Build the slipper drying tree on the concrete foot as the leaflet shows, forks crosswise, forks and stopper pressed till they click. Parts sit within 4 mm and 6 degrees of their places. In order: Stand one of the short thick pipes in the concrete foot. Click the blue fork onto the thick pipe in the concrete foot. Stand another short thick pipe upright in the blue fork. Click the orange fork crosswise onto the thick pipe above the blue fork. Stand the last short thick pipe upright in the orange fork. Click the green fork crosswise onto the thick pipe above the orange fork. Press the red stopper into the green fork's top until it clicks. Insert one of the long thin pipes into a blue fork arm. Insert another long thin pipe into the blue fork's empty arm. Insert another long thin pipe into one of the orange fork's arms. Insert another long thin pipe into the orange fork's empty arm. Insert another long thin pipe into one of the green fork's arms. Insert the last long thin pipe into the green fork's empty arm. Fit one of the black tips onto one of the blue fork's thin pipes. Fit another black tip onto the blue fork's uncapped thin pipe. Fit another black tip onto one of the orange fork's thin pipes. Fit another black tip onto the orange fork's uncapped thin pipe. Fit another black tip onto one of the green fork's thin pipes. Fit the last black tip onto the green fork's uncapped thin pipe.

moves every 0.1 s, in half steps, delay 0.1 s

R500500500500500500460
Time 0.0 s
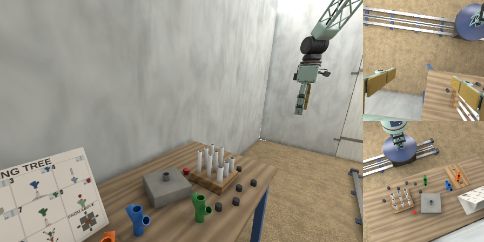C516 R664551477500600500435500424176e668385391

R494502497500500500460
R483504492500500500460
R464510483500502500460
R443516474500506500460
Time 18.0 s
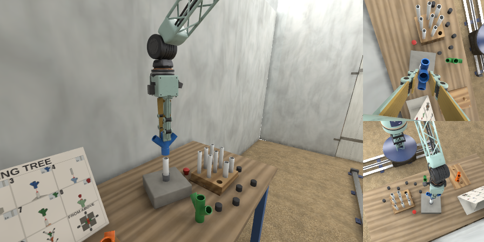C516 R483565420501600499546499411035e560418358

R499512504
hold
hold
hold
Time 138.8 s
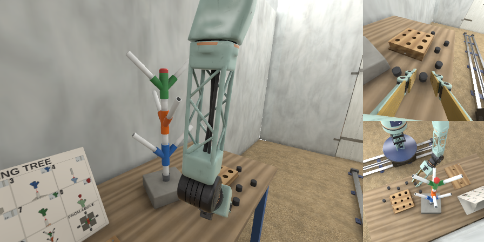C516 R538628391531571564590500457038e529451330

R500500500500500500470
hold
hold
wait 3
R498488500
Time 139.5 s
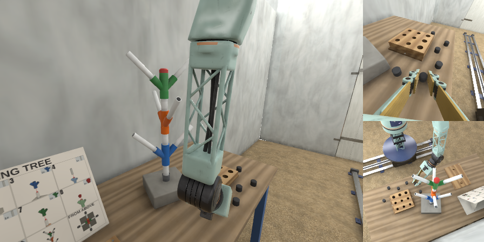C516 R538628391531571564590500457028e529451330

R496474499
R482452500500498498500
R464438501501496494500
R443424501502492486500
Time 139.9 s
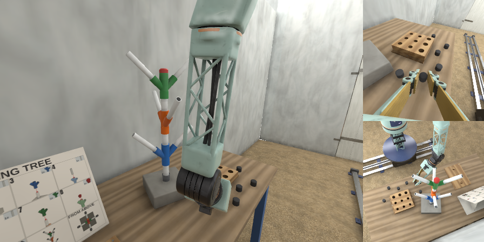C516 R535619391530570565591499459028e530444328

R427418501503488478500
R417418499505484476500
R413420501507482477500
R413424501507482477500
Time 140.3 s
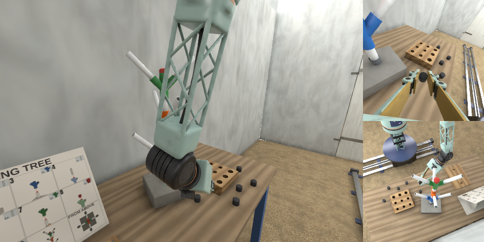C516 R519603391533565568594485468028e529437319

R411426502507482477500
R409428502507480477500
R407428502509480477500
R407430500509480477500
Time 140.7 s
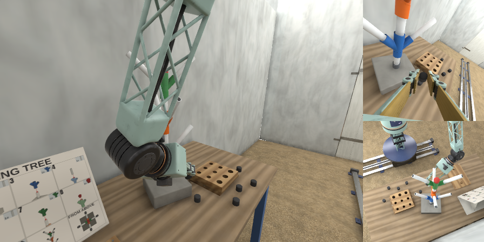C516 R501588391535558574593470480028e527436312

R407430500507480477500
R407430502507480477500
R405430502507478479500
R403432501509478479500
